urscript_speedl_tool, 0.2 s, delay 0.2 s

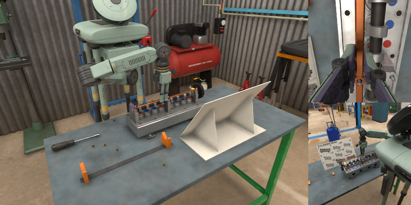R 30 480 959, 0 100 0, -50 0 86, 11. Base. Camera 652, -1 47 88, 100 3 0

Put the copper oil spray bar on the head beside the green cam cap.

speedl(in_tool([-0.001, 0.000, -0.006, 0.00, 0.00, 0.00]), a=5)
rq_move(241)
set_base([0.000, 0.000, 0.00])
